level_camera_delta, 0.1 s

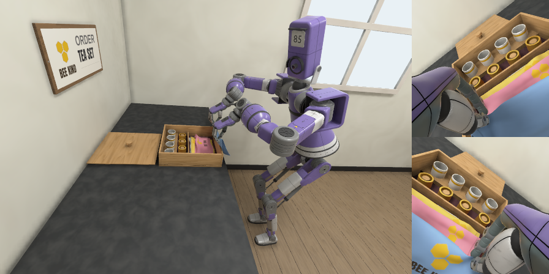R 101 508 1087, 0 100 0, -100 0 -9, 0, tips 15 39 124, 21 52 126, 3 48 125, -13 48 122. L 120 509 901, 0 100 -1, 100 0 10, 0, tips 18 -48 123, 21 -61 125, 4 -51 125, -13 -52 122. Base. Camera 648, 5 49 87, 100 -10 0

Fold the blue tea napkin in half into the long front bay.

R481515498500500500500t501513495i499490496m501495497r500501500 L481514499500500500500t499491496i500505498m501505498 B500500500
